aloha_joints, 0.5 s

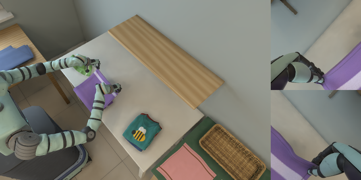R joints 59 26 -35 77 45 -85 67, 664 -126 98, 11 0 -99, 99 0 11, 0, tips 12 32 106, 17 45 106, 3 43 106. L joints 59 26 -31 73 45 -83 62, 676 143 99, 10 0 -100, -100 0 -10, 0, tips 14 -35 106, 20 -42 106, 4 -42 106. Torso joints 230. Base. Camera 315 -739 1276, 33 39 -86, 77 -64 0
[1.025, 0.454, -0.547, 1.280, 0.790, -1.445, 1.078, 0.00, 0.014, -0.035, 0.106, 0.020, -0.042, 0.106, 0.004, -0.042, 0.106, 1.024, 0.459, -0.604, 1.336, 0.790, -1.478, 1.167, 0.00, 0.012, 0.032, 0.106, 0.017, 0.045, 0.106, 0.003, 0.043, 0.106, 0.230, 0.000, 0.000, 0.000]

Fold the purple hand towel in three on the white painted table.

[1.122, 0.380, -0.604, 0.933, 0.652, -1.090, 0.935, 0.00, 0.015, -0.058, 0.096, 0.016, -0.029, 0.100, 0.004, -0.036, 0.102, 1.112, 0.385, -0.658, 1.007, 0.655, -1.153, 1.040, 0.00, 0.015, 0.054, 0.097, 0.016, 0.030, 0.100, 0.004, 0.037, 0.103, 0.230, 0.000, 0.000, 0.000]
